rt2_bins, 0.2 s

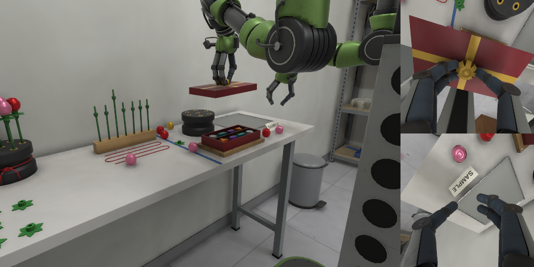R 418 -230 127, 26 5 -97, 52 83 18, 35, tips 0 -26 145, 12 25 147, -12 26 146. L 380 117 246, -1 4 -100, 30 -95 -4, 28, tips 0 23 145, 12 -24 146, -12 -22 146. Base. Camera -254 691 334, 76 -56 -31, -60 -80 -1

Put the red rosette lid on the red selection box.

0 128 128 128 128 128 128 185 128 128 128 128 128 128 128 128 128 126 124 102 128 129 125 227 128 128 128 128 128 128 128 128 128 128 128 128
